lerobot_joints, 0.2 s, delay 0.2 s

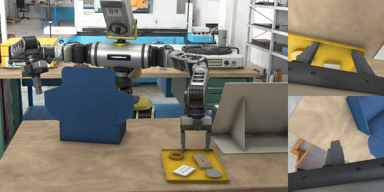R joints 91 68 -74 107 -82 85 -120, 454 -278 1013, 25 25 -93, 29 90 32, 0. L joints 92 37 -109 44 -79 71 -165, 616 390 868, 16 3 -99, -17 99 1, 79. Torso joints 363. Base. Camera 1992 365 1433, -96 -12 -26, -13 99 2
{"right_j1.pos": 91.1, "right_j2.pos": 68.5, "right_j3.pos": -73.7, "right_j4.pos": 107.4, "right_j5.pos": -82.4, "right_j6.pos": 85.4, "right_j7.pos": -120.3, "right_grip.pos": 0, "left_j1.pos": 92.4, "left_j2.pos": 37.3, "left_j3.pos": -108.6, "left_j4.pos": 43.5, "left_j5.pos": -78.9, "left_j6.pos": 71.0, "left_j7.pos": -164.8, "left_grip.pos": 72, "t1.pos": 362.9, "forward.pos": 0.0, "left.pos": 0.0, "turn_left.pos": 0.0}

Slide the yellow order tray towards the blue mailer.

{"right_j1.pos": 91.1, "right_j2.pos": 68.5, "right_j3.pos": -73.7, "right_j4.pos": 107.4, "right_j5.pos": -82.4, "right_j6.pos": 85.4, "right_j7.pos": -120.3, "right_grip.pos": 0, "left_j1.pos": 97.1, "left_j2.pos": 49.8, "left_j3.pos": -110.9, "left_j4.pos": 69.9, "left_j5.pos": -83.2, "left_j6.pos": 71.7, "left_j7.pos": -151.6, "left_grip.pos": 72, "t1.pos": 362.8, "forward.pos": -0.2, "left.pos": -0.1, "turn_left.pos": 0.0}
